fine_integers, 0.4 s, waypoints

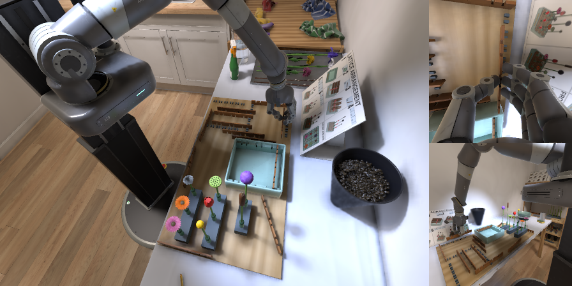R 469 530 95, 24 10 -97, 89 37 26, 0, tips 0 -13 176, 30 11 178, 0 11 178, -30 11 178. Base. Camera 682 -148 835, -42 42 -80, 79 60 -10
46909,52996,9491,16524,24753,3221,45,0,-1289,17553,3034,1070,17802,0,1086,17796,-3034,1109,17757,0,0,0

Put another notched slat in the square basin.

47417,51499,12491,16566,24833,3135,0,0,-428,17164,3034,591,17660,0,667,17652,-3034,627,17577,9,0,1
